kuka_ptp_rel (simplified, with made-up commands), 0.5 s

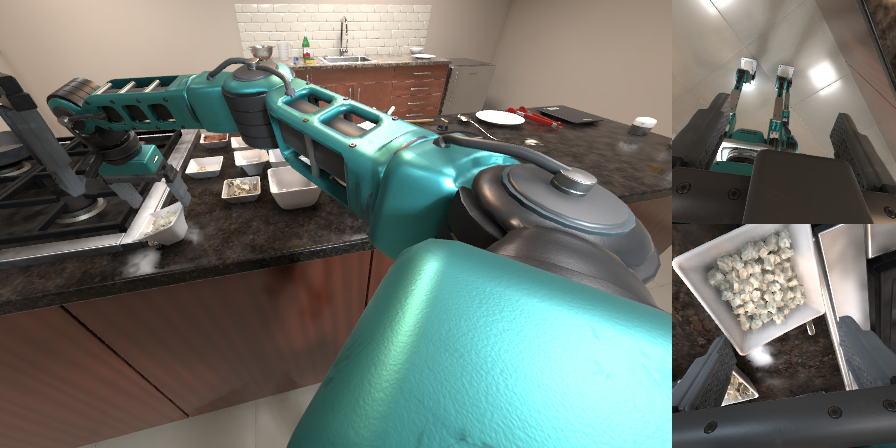R joints 96 22 -104 45 -93 83 -100, 646 -276 83, 14 -22 -97, 83 56 0, 94. L joints 118 -1 -87 72 -64 101 -104, 403 -72 274, 0 0 -100, 0 -100 0, 94. Torso joints 218. Camera 84 -73 393, 40 -66 -63, -85 -52 0

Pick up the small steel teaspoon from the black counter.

R: PTP_REL {A1 0.26, A2 2.88, A3 -0.20, A4 7.81, A5 -0.91, A6 -1.41, A7 0.26}
